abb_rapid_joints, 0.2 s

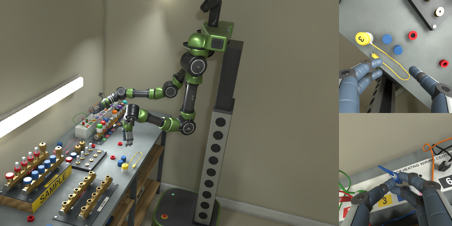R joints -18 27 60 45 -33 80, 768 14 122, 70 0 -72, -19 -96 -18, 0, tips 0 -7 144, 12 13 147, -12 -4 141. L joints 33 -6 119 41 -103 110, 401 347 143, 0 0 -100, 65 -76 0, 50, tips 0 34 145, 12 -32 146, -12 -32 146. Torso joints 704. Base. Camera -161 1931 1119, 18 -89 -41, -96 -24 10
T_ROB_R: MoveAbsJ [-17.8,26.9,59.8,45.3,-32.9,80.0], vmax, fine, tool0;
T_ROB_R: g_MoveTo 0.0;
T_ROB_R: Set_thumb [0.0,-7.3,143.8];
T_ROB_R: Set_index [11.5,13.1,147.1];
T_ROB_R: Set_middle [-11.5,-4.0,141.0];
T_ROB_L: MoveAbsJ [33.4,-6.2,119.1,41.1,-103.3,110.2], vmax, fine, tool0;
T_ROB_L: g_MoveTo 49.7;
T_ROB_L: Set_thumb [0.0,34.4,145.5];
T_ROB_L: Set_index [11.5,-32.5,146.4];
T_ROB_L: Set_middle [-11.5,-32.4,146.3];
Set_torso [703.6];
Set_base [0.0,0.0,0.0];

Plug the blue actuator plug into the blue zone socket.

T_ROB_R: MoveAbsJ [-17.8,26.9,59.5,45.6,-32.8,79.7], vmax, fine, tool0;
T_ROB_R: Set_thumb [0.0,3.3,139.3];
T_ROB_R: Set_index [11.5,-11.3,134.6];
T_ROB_R: Set_middle [-11.5,-5.4,139.8];
T_ROB_L: g_MoveTo 50.0;
T_ROB_L: Set_thumb [0.0,34.5,145.4];
T_ROB_L: Set_index [11.5,-32.3,146.4];
T_ROB_L: Set_middle [-11.5,-32.7,146.3];
